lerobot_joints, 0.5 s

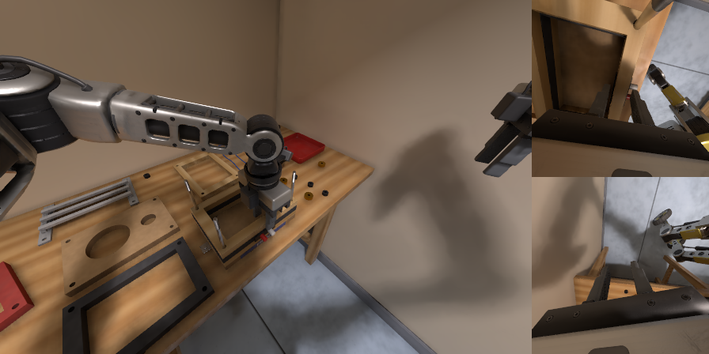R joints 132 74 -112 97 -76 107 -39, 390 -413 1115, 0 0 -100, -88 47 0, 37. L joints 103 15 -105 102 99 -76 35, 384 5 959, 0 0 -100, -76 -65 0, 37. Torso joints 421. Base. Head 0 40. Camera 125 0 1304, 76 0 -64, 0 -100 0
{"right_j1.pos": 131.6, "right_j2.pos": 74.0, "right_j3.pos": -111.8, "right_j4.pos": 97.3, "right_j5.pos": -76.5, "right_j6.pos": 106.6, "right_j7.pos": -38.7, "right_grip.pos": 33, "left_j1.pos": 102.5, "left_j2.pos": 15.3, "left_j3.pos": -105.0, "left_j4.pos": 102.4, "left_j5.pos": 99.4, "left_j6.pos": -76.4, "left_j7.pos": 34.8, "left_grip.pos": 33, "t1.pos": 421.2, "forward.pos": 0.0, "left.pos": 0.0, "turn_left.pos": 0.0, "pan.pos": -0.1, "tilt.pos": 40.1}

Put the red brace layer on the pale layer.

{"right_j1.pos": 131.6, "right_j2.pos": 74.0, "right_j3.pos": -111.8, "right_j4.pos": 97.3, "right_j5.pos": -76.5, "right_j6.pos": 106.6, "right_j7.pos": -38.7, "right_grip.pos": 33, "left_j1.pos": 111.3, "left_j2.pos": 24.4, "left_j3.pos": -99.3, "left_j4.pos": 104.9, "left_j5.pos": 108.5, "left_j6.pos": -85.0, "left_j7.pos": 29.1, "left_grip.pos": 33, "t1.pos": 421.4, "forward.pos": 0.0, "left.pos": 0.0, "turn_left.pos": 0.0, "pan.pos": -0.1, "tilt.pos": 40.1}
